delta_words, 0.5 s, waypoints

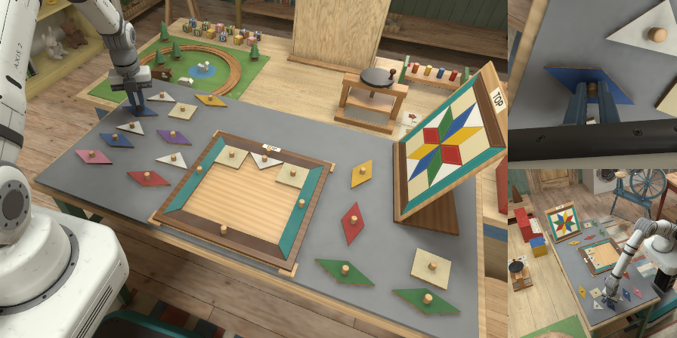R -347 644 878, 0 100 0, 98 0 20, 13. Camera 680, 0 72 69, 100 -1 0

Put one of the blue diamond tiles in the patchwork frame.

R right 43 up 50 near 32 cw 7 close 6
